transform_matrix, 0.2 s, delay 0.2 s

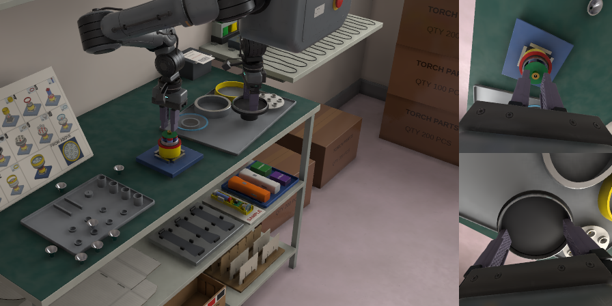R 277 -262 80, 0 0 -100, 70 -72 0, 93. L 334 101 128, 1 1 -100, 98 19 1, 22. Base. Camera -791 1467 1125, 47 -71 -53, -82 -57 4
right matrix: 0.716 0.698 0.003 0.277 0.698 -0.716 -0.002 -0.262 0.001 0.003 -1.000 0.080; gripper: 0.093
left matrix: -0.191 0.982 0.007 0.334 0.982 0.191 0.012 0.101 0.010 0.009 -1.000 0.128; gripper: 0.022
base: 0.000 0.000 0.000

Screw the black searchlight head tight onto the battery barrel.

right matrix: 0.514 0.858 0.004 0.286 0.858 -0.514 0.000 -0.207 0.002 0.003 -1.000 0.121; gripper: 0.094
left matrix: -0.193 0.981 0.007 0.325 0.981 0.193 0.014 0.189 0.013 0.010 -1.000 0.137; gripper: 0.043
